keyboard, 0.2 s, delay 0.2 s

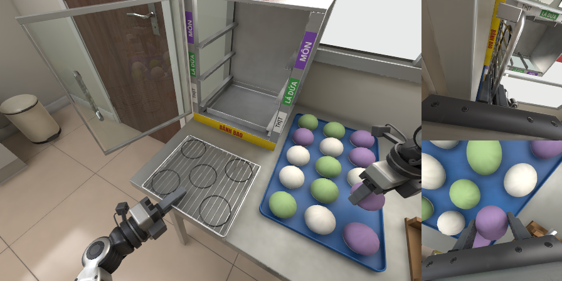R 373 419 213, 0 100 0, 96 0 27, 62. L -78 460 239, 72 -1 69, 0 -100 -2, 5. Base. Head 0 47. Camera 490, 0 73 68, 100 0 0

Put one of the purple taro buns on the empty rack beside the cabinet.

R> a46 r10 w5 q1 x1 L> x5
